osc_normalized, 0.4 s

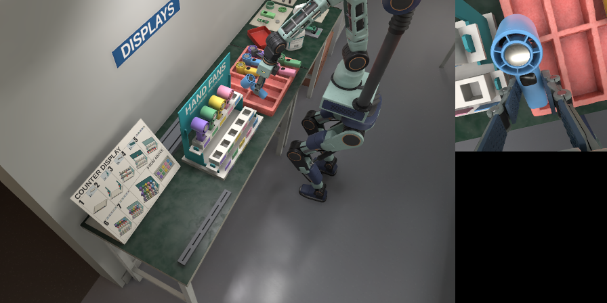R 385 262 139, 20 -2 -98, 0 -100 2, 34. Base. Camera -24 1387 1266, 27 -52 -81, -89 -45 0

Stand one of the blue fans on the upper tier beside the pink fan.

[0.048, 0.278, 0.123, 0.008, -0.453, -0.012, 0.65, 0.000, 0.000, 0.000]
